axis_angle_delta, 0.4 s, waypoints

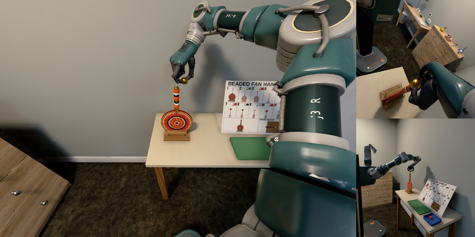R 538 -254 334, -2 0 -100, -24 97 0, 11, tips 17 29 107, 17 64 108, 7 45 63, -10 42 56, -22 42 51. Base. Head -25 42. Camera 129 -39 555, 67 -31 -67, -42 -91 0

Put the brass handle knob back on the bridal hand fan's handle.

position: 2.0 2.3 -0.5; rotation: 0.15 -0.63 -0.77 0.2; gripper: 0.0; thumb: 0.0 0.5 -0.2; index: 0.1 -0.7 -0.3; middle: 0.0 0.0 0.0; ring: 0.0 0.0 0.1; little: 0.1 0.0 0.0
base: 0.0 0.0 0.0
head: 0.1 0.0
